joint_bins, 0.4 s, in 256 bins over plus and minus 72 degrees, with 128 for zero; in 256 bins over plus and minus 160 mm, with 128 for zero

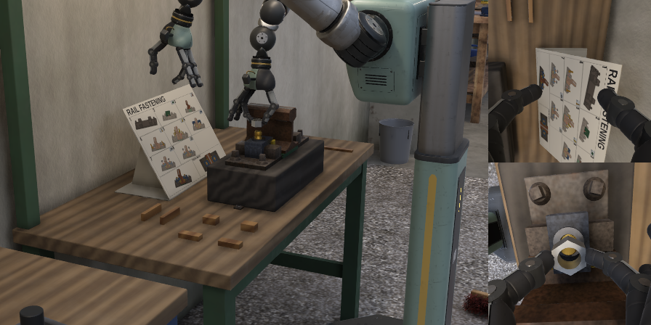R joints 119 3 -114 110 -49 17 -160, 409 89 237, -2 17 -98, 100 0 -2, 26, tips 0 -23 144, 23 79 145, 0 21 145, -23 78 145. L joints 136 31 -129 97 -71 17 -31, 618 261 381, 29 13 -95, 96 -1 29, 54, tips 0 37 145, 23 -102 129, 0 -35 146, -23 -100 131. Torso joints 731. Base. Camera -433 2006 752, 40 -87 -30, -91 -42 0

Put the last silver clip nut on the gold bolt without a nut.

128 128 128 129 128 127 128 22 128 128 128 128 128 128 128 128 128 128 128 128 128 128 128 128 128 128 128 109 128 128 128 128 128 128 128 128 128 128 128 128 128 128 128 128
